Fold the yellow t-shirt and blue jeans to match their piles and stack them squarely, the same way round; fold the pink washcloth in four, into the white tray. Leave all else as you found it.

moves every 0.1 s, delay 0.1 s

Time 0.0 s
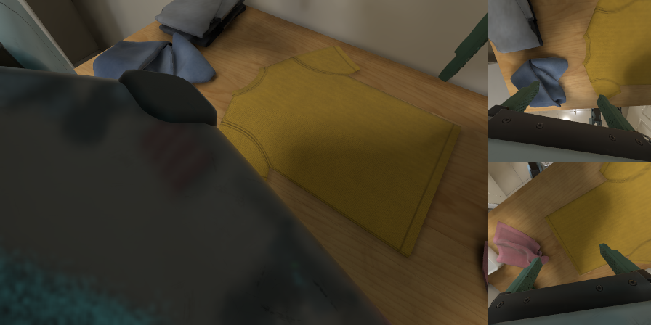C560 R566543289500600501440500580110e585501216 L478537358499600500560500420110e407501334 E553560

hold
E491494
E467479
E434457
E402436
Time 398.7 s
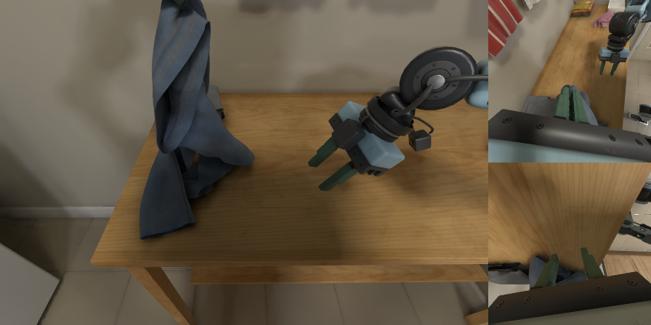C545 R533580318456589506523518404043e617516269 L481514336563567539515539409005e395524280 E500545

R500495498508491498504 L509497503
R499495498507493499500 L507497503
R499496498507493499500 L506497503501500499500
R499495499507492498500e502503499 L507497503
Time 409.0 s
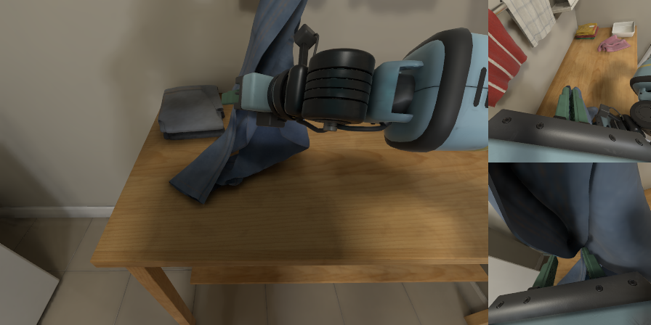C545 R496557347446547570584537540047e599531285 L518502351568560542519542411005e432512287 E500545

hold
hold
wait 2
R501499501501498498503
R501497503503497495505
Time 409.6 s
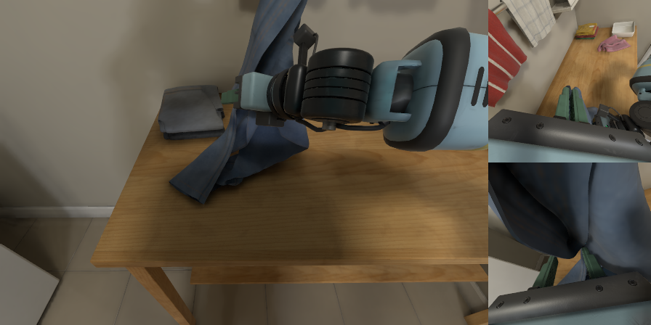C545 R495557347446547570584537540047e598531285 L518502351568560542519542411005e432512287 E500545

R501496504505496493500
R500495504506495493500
R500496504505495493500
R500497504504496494500e498490499
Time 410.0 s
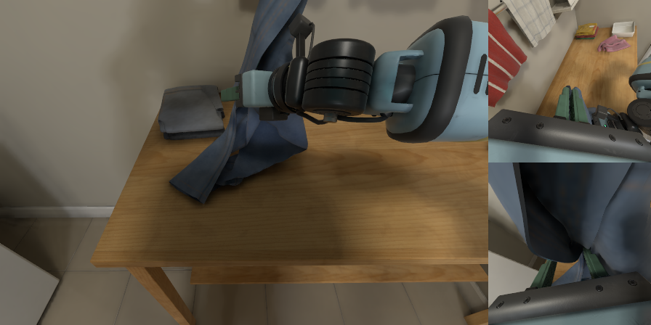C545 R496555348446547570584525548052e598529285 L518502351568560542519542411005e432512287 E500545

R500498502503498497500
R500499500501499499503
R500499500500500500500
R500500500500500500481
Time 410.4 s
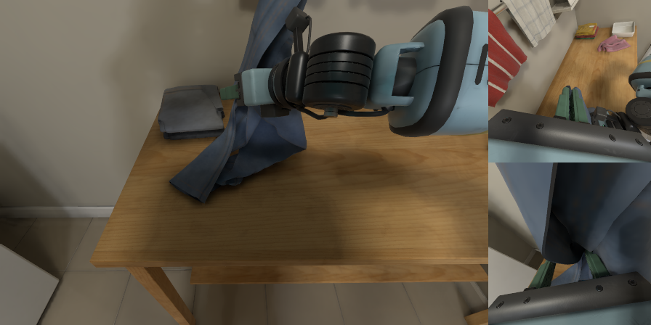C545 R496554349446547570583520551055e598526285 L518501351568560542519542411005e432512287 E500545

R500500500
hold
hold
R500500500500500500482
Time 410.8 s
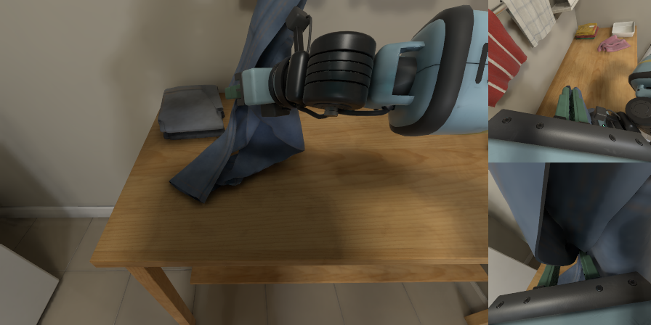C545 R496554349446547570583520551036e598526285 L518501351568560542519542411005e432512287 E500545

hold
hold
hold
R499499500500500500491
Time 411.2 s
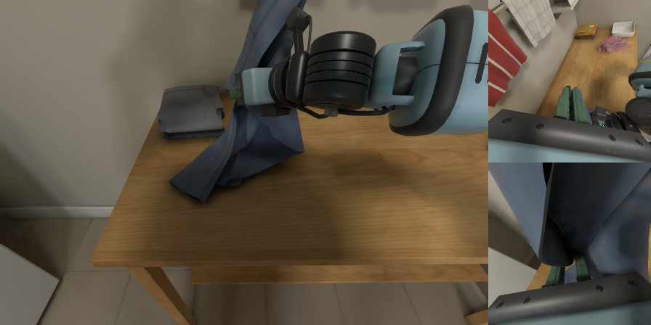C545 R496554349446547570583520551018e598526285 L518501351568560542519542411005e432512287 E500545

R499499501500500500491
R500499501500500500495
hold
R500500500
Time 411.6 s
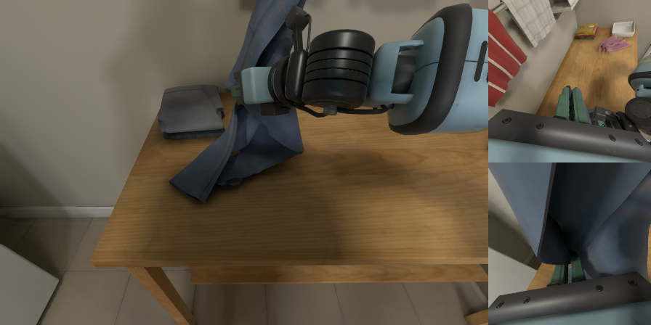C545 R496554350446547570583520551003e597526285 L518501351568560542519542411005e432512287 E500545

hold
hold
hold
hold
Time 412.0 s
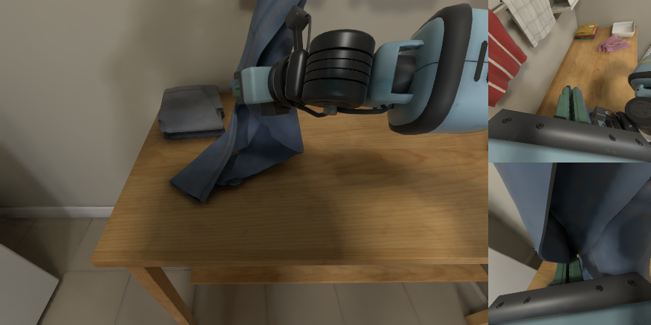C545 R496554350446547570583520551003e597526285 L518501351568560542519542411005e432512287 E500545

R500499501
hold
hold
hold
hold
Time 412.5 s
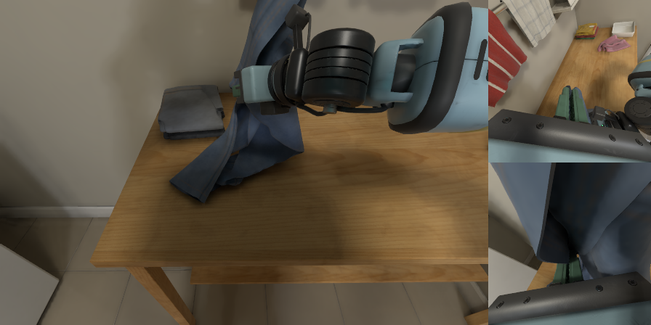C545 R496554350446547570583520551003e597526285 L518501351568560542519542411005e432512287 E500545

hold
hold
R500500499
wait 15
R502500500 L495499500
